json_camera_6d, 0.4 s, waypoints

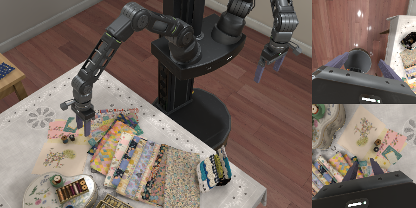R -325 115 1449, -13 73 67, -68 -55 48, 45. L 475 -130 1387, 0 64 77, -81 44 -37, 110. Camera 1295, 0 -64 -77
{"right": {"position": [-0.325, 0.115, 1.449], "rotation": [-0.719, 0.392, -0.574, -0.683, -0.554, 0.476], "gripper": 0.045}, "left": {"position": [0.475, -0.130, 1.387], "rotation": [0.581, 0.623, -0.523, -0.814, 0.445, -0.375], "gripper": 0.110}}

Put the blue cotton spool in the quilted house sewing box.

{"right": {"position": [-0.422, 0.124, 1.483], "rotation": [-0.816, 0.338, -0.468, -0.565, -0.634, 0.528], "gripper": 0.045}, "left": {"position": [0.475, -0.130, 1.387], "rotation": [0.582, 0.623, -0.523, -0.814, 0.445, -0.375], "gripper": 0.110}}
